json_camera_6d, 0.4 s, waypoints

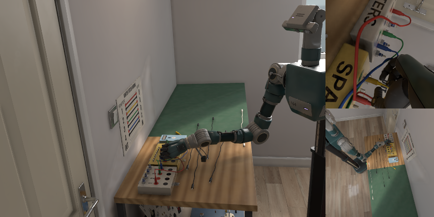R -2 230 1626, -72 20 66, -59 31 -74, 6, tips 18 32 106, 18 63 108, 6 43 72, -10 40 66, -22 39 59. Base. Camera 851, -8 -94 -34
{"arm": {"position": [-0.002, 0.230, 1.626], "rotation": [0.357, 0.928, 0.105, -0.593, 0.312, -0.742], "gripper": 0.006, "thumb": [0.018, 0.032, 0.106], "index": [0.018, 0.063, 0.108], "middle": [0.006, 0.043, 0.072], "ring": [-0.010, 0.040, 0.066], "little": [-0.022, 0.039, 0.059]}, "base": [0.000, 0.000, 0.000]}

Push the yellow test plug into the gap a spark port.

{"arm": {"position": [-0.002, 0.229, 1.626], "rotation": [0.359, 0.928, 0.103, -0.593, 0.311, -0.742], "gripper": 0.000, "thumb": [0.018, 0.037, 0.106], "index": [0.019, 0.058, 0.108], "middle": [0.006, 0.043, 0.074], "ring": [-0.010, 0.040, 0.066], "little": [-0.021, 0.040, 0.059]}, "base": [0.000, 0.000, 0.000]}
